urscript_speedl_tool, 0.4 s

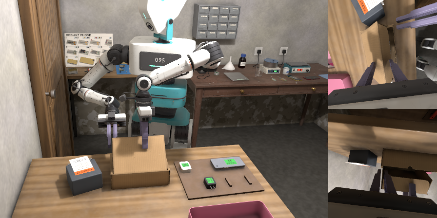R -199 712 1116, 14 34 -93, 99 -2 14, 12. L -54 666 1064, 3 98 -18, -18 18 97, 53. Base. Camera 818, 2 43 90, 100 -4 0

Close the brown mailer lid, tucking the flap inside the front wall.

speedl(in_tool([-0.050, -0.155, 0.001, 0.57, -0.02, -0.35]), a=5) # right
rq_move(203) # right
speedl(in_tool([-0.002, 0.055, 0.063, 0.63, 0.00, 0.00]), a=5) # left
rq_move(141) # left
set_base([0.000, 0.000, 0.000])
